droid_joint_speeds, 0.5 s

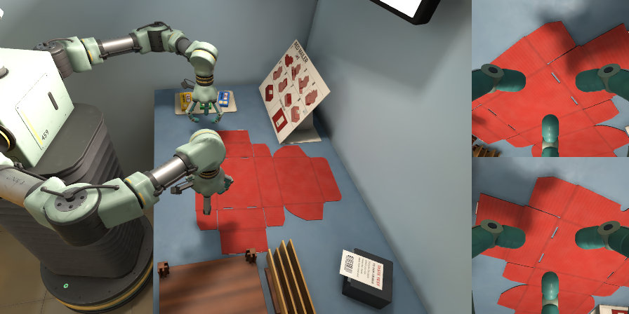R joints 97 28 -95 75 -111 103 103, 592 -151 162, 0 12 -99, -2 99 12, 51, tips 0 -34 135, 29 17 134, -29 17 134. L joints 90 39 -81 91 -123 113 106, 544 197 162, 1 -12 -99, -2 99 -12, 51, tips 0 34 135, 29 -17 135, -29 -17 135. Torso joints 350. Base. Camera 651 -631 870, 1 67 -74, 100 4 5

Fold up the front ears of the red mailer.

[0.00, 0.00, 0.01, 0.00, -0.01, 0.01, -0.01, 0.64, 0.000, 0.000, 0.000, 0.000, 0.000, 0.000, 0.000, 0.000, 0.000, 0.00, 0.00, 0.01, 0.00, 0.00, 0.01, -0.01, 0.64, 0.000, 0.000, 0.000, 0.000, 0.000, 0.000, 0.000, 0.000, 0.000, -0.088, 0.000, 0.000, 0.000]
